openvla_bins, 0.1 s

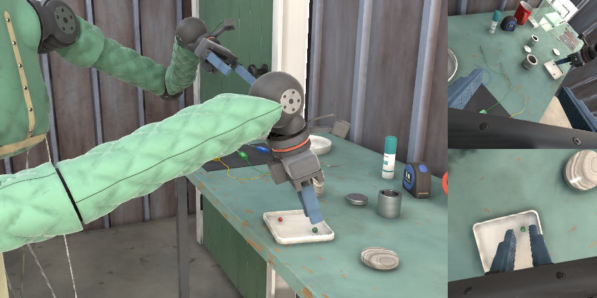R 150 108 805, 33 89 31, 15 28 -95, 20. L 39 -183 1178, 61 63 -49, -57 -10 -82, 110. Camera 372, 0 -96 -28

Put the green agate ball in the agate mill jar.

129 130 129 128 128 128 47 128 128 128 128 128 128 255
